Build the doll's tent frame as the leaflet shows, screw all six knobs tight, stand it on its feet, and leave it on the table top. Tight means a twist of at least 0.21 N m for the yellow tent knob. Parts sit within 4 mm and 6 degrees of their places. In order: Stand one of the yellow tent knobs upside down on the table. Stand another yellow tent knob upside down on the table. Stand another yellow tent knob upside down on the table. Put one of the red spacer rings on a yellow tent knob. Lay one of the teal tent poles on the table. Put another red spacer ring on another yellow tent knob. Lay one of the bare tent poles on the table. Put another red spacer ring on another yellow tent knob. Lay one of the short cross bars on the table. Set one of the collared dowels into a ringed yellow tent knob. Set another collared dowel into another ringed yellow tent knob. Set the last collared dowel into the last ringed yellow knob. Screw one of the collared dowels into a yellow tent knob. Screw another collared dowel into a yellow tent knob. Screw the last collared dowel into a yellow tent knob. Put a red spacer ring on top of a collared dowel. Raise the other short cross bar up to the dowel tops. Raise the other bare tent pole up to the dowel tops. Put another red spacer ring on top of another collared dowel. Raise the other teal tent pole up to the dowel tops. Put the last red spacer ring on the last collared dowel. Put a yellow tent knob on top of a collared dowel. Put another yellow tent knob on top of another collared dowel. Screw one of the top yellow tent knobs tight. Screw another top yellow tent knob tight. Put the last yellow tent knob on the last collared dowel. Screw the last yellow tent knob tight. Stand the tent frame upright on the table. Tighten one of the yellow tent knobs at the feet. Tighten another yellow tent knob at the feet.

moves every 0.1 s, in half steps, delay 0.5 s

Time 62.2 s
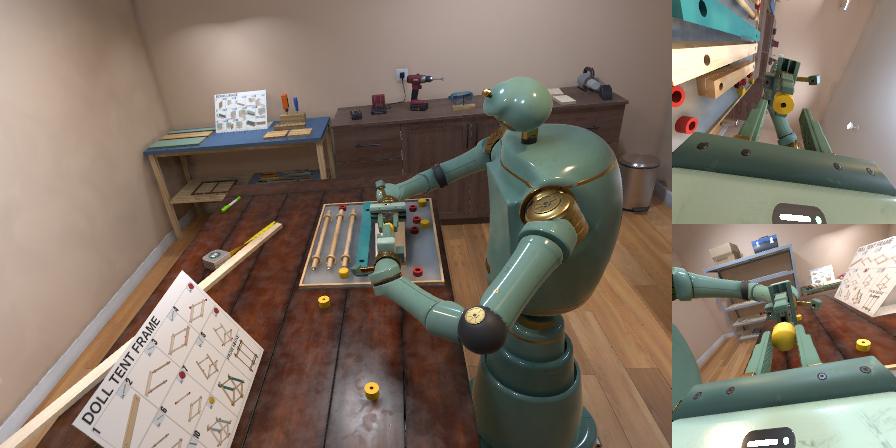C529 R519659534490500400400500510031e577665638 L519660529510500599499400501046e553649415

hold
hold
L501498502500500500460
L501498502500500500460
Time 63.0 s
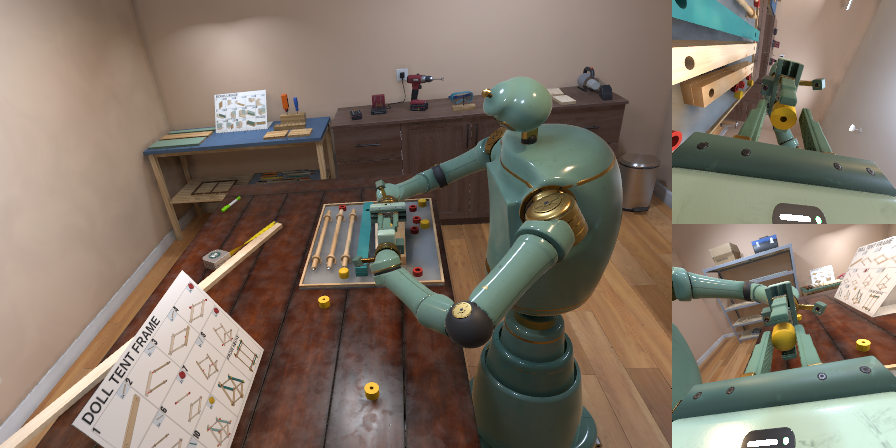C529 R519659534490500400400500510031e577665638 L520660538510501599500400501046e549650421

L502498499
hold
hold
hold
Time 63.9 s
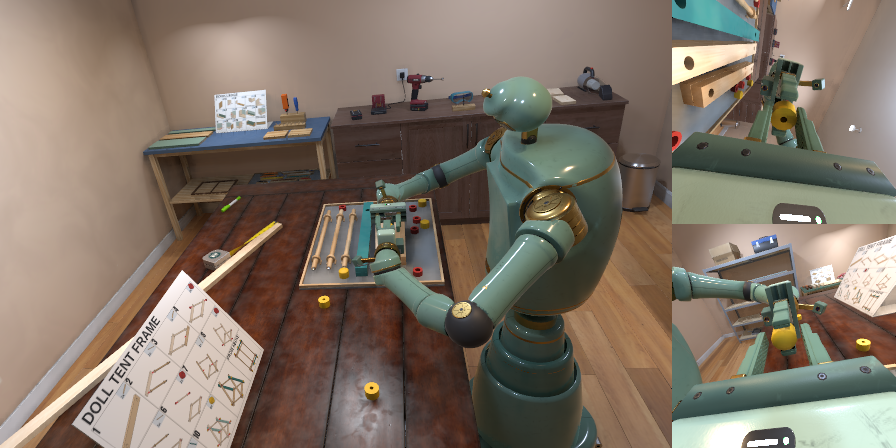C529 R519659534490500400400500510046e577665638 L520660538510501599499400501031e549650421

L547556439407502510500e492364500
R500500500 L546556435405502510500e483362521
L546554429403500511500
L546550427403500511500
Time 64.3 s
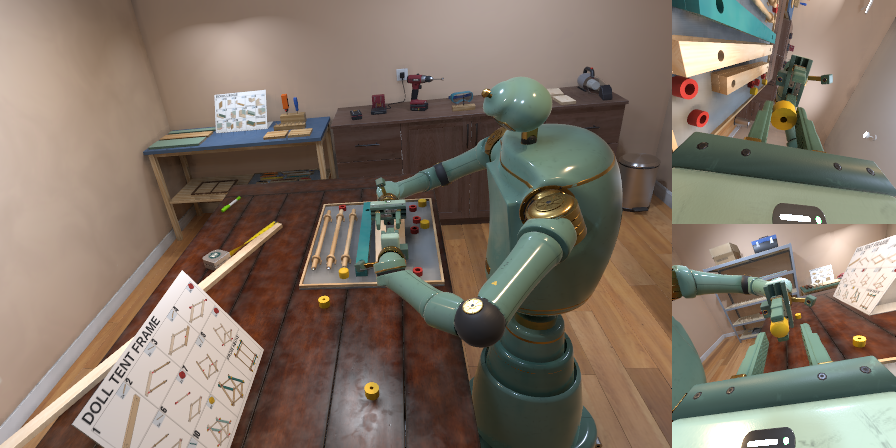C529 R520659540490500400400500510046e580665641 L522663528509519598501402519031e552643414

L544544427405500510500
L538534437419500508500
L528524451438500507500
L517512470462500505500
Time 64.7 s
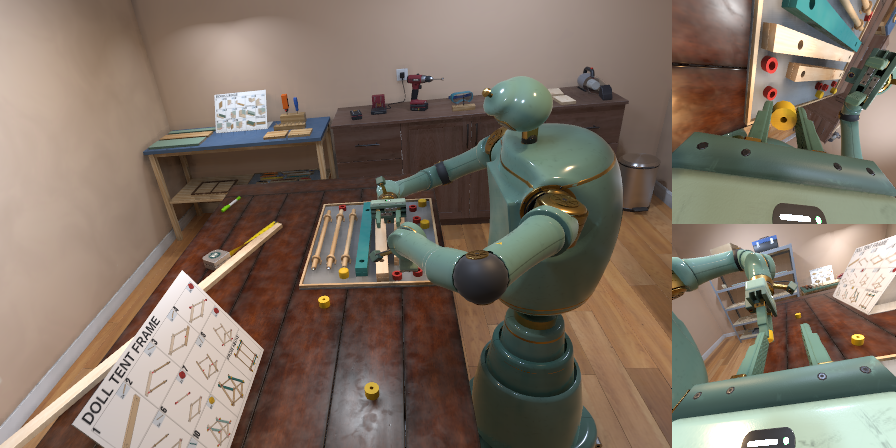C529 R520659541490500400400500510046e581664642 L532675514507575565507434575031e551616412

L507504488
hold
hold
hold
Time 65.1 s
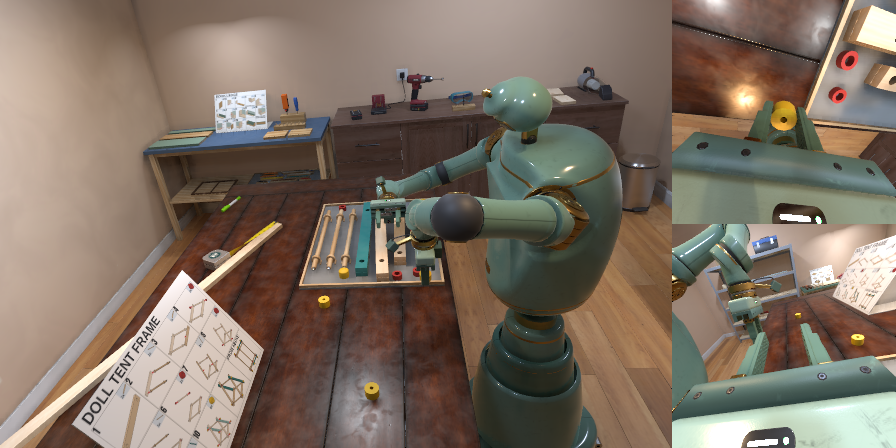C529 R520659541490500400400500510046e581665642 L541683500502599511509489599031e545594429

hold
L502528499e490510515
L500554500
L500564500
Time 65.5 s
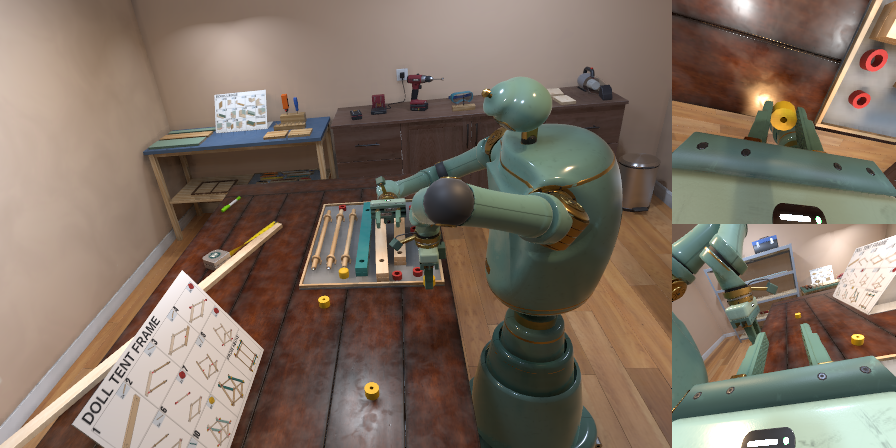C529 R520659541490500400400500510046e581665642 L542684498501600499509501600031e543590437

L500558500e477554500
L502544499501500502500e482552497
L502530499
L500514500
L500504500500500500511
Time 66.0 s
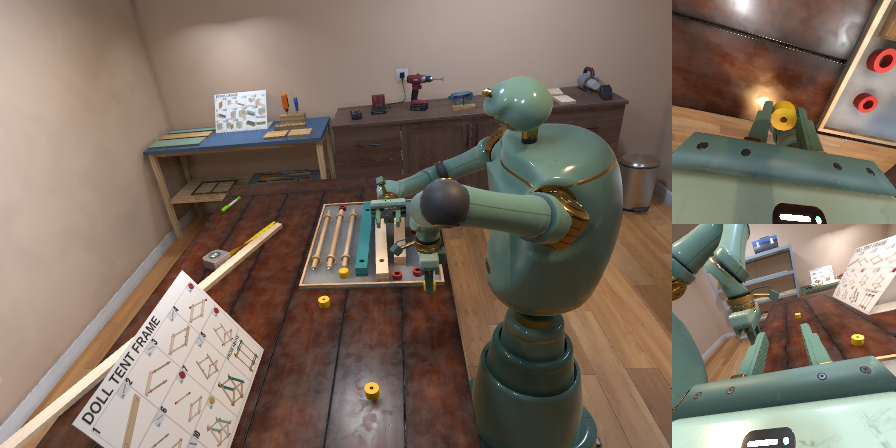C529 R520659541490500400400500510046e581664642 L542690498501600499509501600031e540593440

hold
hold
hold
hold
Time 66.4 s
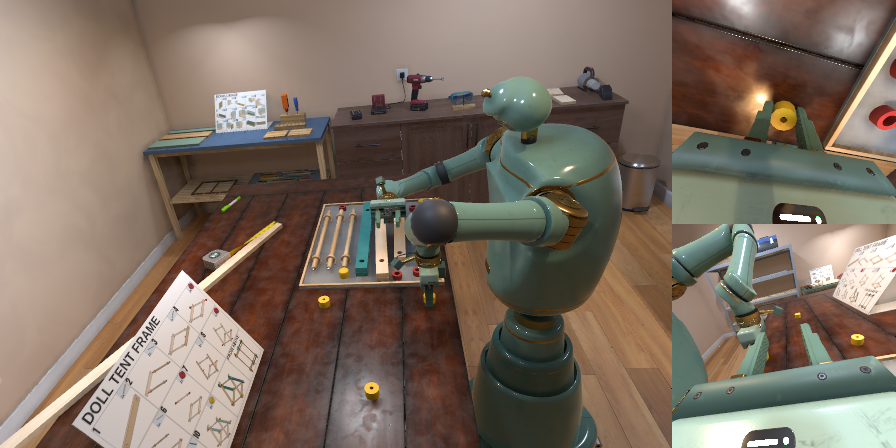C529 R520659541490500400400500510046e581664642 L542700498500600499509501600031e536602440

hold
hold
R486508525520500498495 L500468500
R471520552543500496500 L497438505500504500500
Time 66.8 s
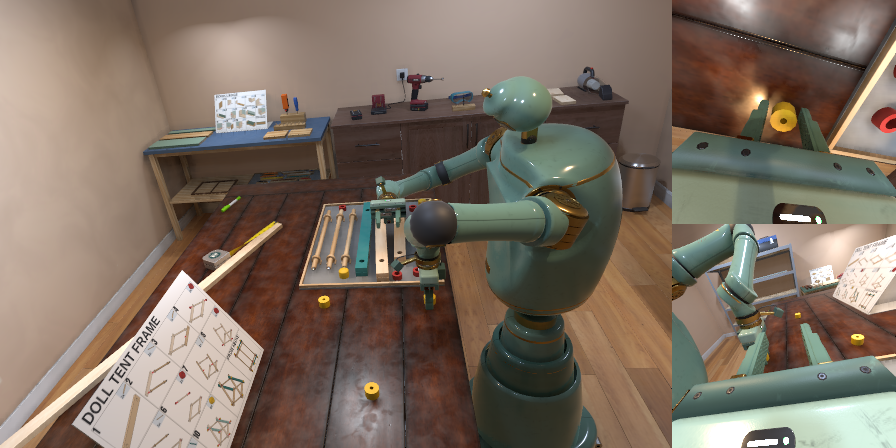C529 R520659541490500400400500510046e581664642 L542700498500600499509501600042e536603440

R456530581563500495500 L478432533500532500500
R447536600575500493500 L455446562500562500500
R437538615583500493500 L437458584500584500500
R439536615585502491500 L430468592500592500500
R441532614585502491500 L429474595500596500500
R440530621587500492500 L430474597501600502500
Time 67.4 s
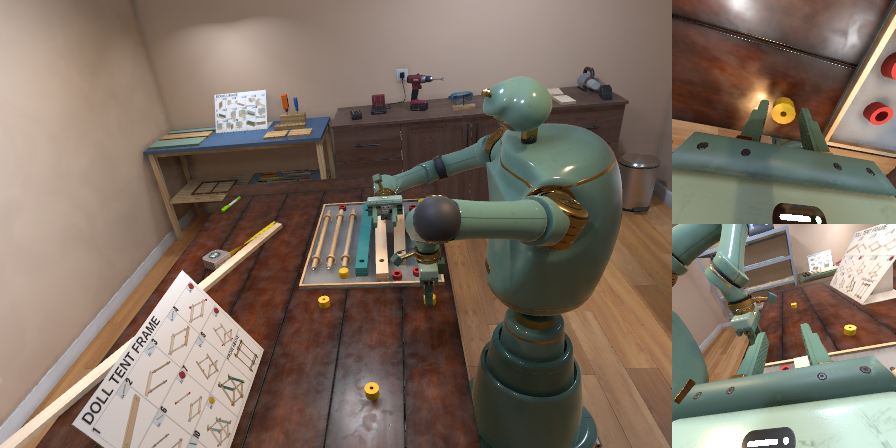C529 R517661546490515402400500510046e579657645 L541694498500600499510501599042e538598439

R441530623587500492500 L428474597502600501500
R446526617583500491500 L430474592502594501500
R453518598571500493500 L441478579501580502500
R465510574555500495500 L457484560501562502500
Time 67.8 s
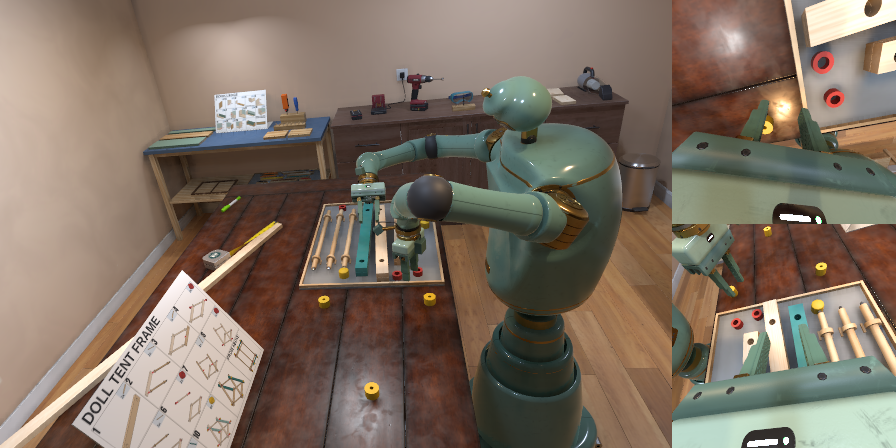C529 R503670572493571430400500510041e569632646 L527684517500600499568501573042e535594457

R482504540531498498500 L476492534502534501500
R495502512513498501500 L491498511501512502500
L499500498501502502500
L501500498
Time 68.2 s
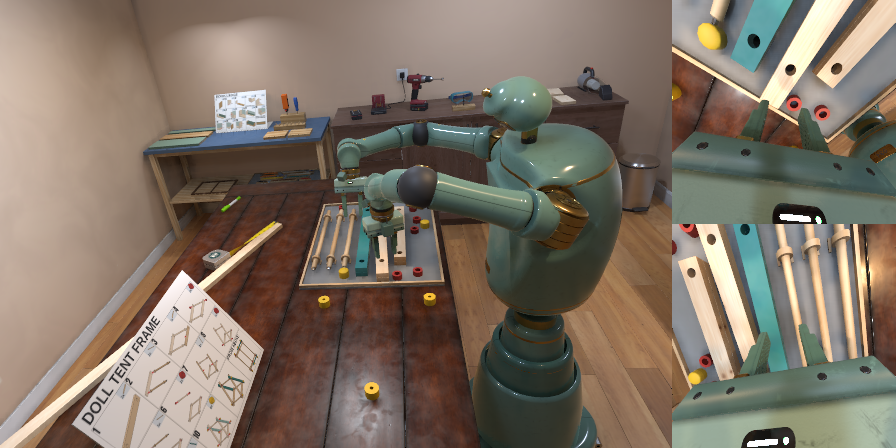C529 R492675595498597475401500510041e560621638 L514679534501600499598500520042e534596471

hold
hold
R501500498
R503500495 L499500498
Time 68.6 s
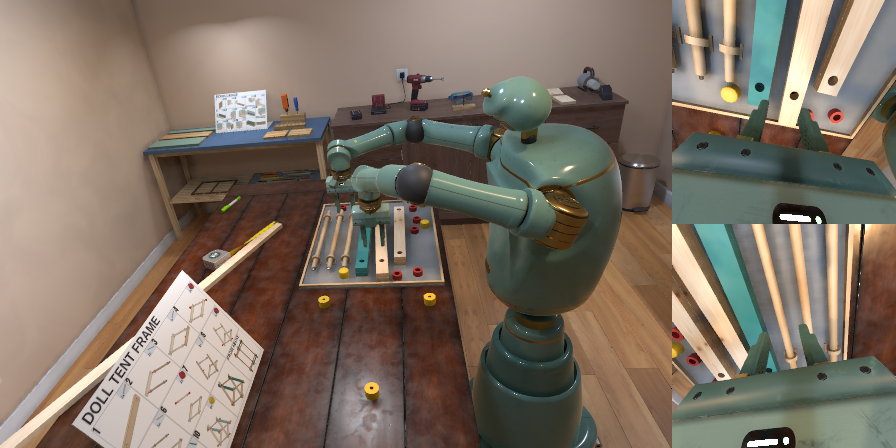C529 R487677606500600500400500510041e555616631 L507677543500600499600500490042e534599480

hold
hold
hold
hold
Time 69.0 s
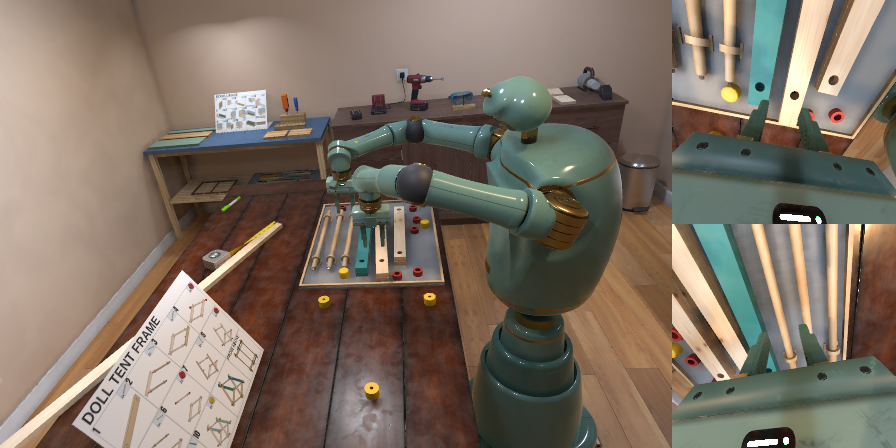C529 R487677606500600501400500510041e555616631 L507677542500600499600500490042e534599480

B501493500
B504481500
B508467500
B510456500
B512448500
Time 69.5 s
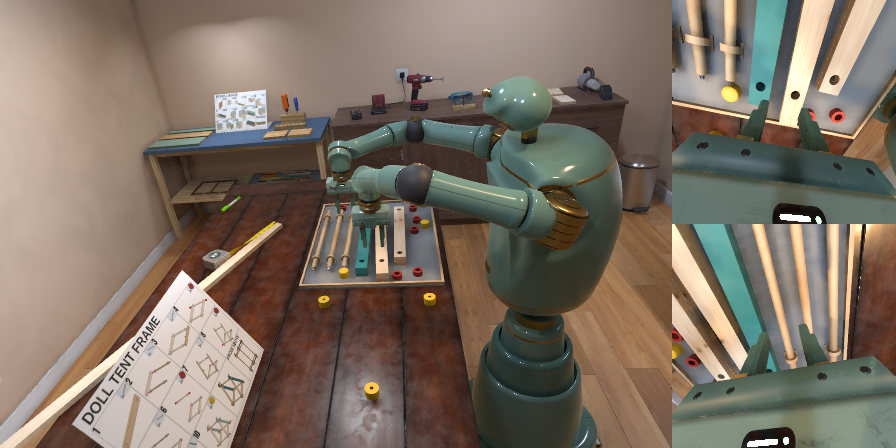C529 R487677605500600501400500510041e555616631 L507677542500600499600500490042e534599480

B513444501
B513443501
B512445500
B511451500
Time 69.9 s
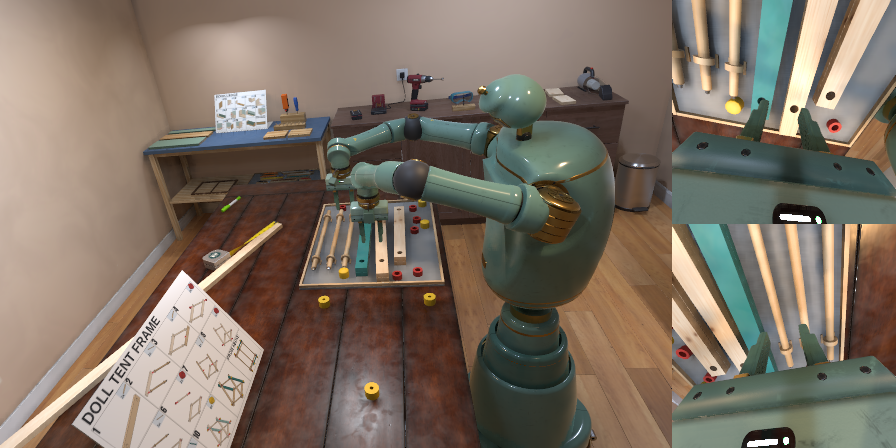C529 R486677615500600501400499510041e554616639 L506677552500600499600500490042e533599487

B509460500
B506472500
B503487500
hold
